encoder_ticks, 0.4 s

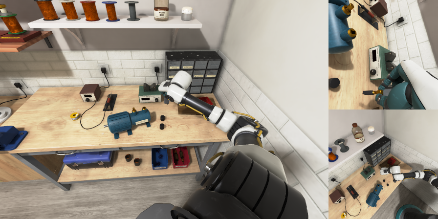R joints 5 61 104 37 -61 0, 486 -539 973, 10 -41 -91, 99 16 4, 0, tips 15 35 124, 16 55 126, 6 45 63, -10 42 56, -22 42 51. Torso joints 358. Base. Head -46 42. Camera 64 -66 1465, 50 -53 -68, -72 -70 2
2102,2743,3236,2472,1351,2047,0,15,35,124,16,55,126,6,45,63,-10,42,56,-22,42,51,358,0,0,2048,1527,2523

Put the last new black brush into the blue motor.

2141,2729,3284,2577,1343,1898,0,16,47,120,18,43,121,6,45,63,-11,42,56,-21,41,51,358,0,0,2048,1528,2523
